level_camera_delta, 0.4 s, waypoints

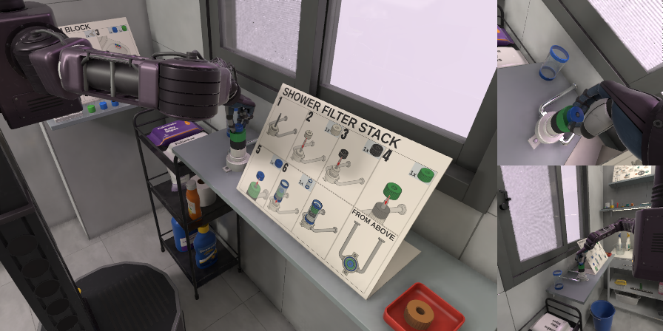R -33 455 828, -1 100 0, 58 0 82, 23, tips 12 21 104, 21 56 106, 5 56 105, -8 34 48, -18 34 43. Base. Camera 587, 0 58 81, 100 1 0

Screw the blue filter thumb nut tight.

R498500502500592501486t502512497i498490498m500494498r500500500l500500500 B500501500
